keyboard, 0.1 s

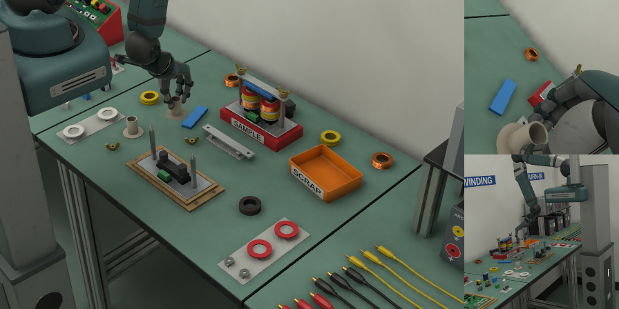R -143 986 1448, 0 100 0, 59 0 81, 21, tips 15 27 124, 24 63 125, 7 62 125. Base. Camera 1136, 0 62 78, 100 1 0

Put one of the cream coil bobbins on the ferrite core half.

> a6 r4 s20 e1 x15
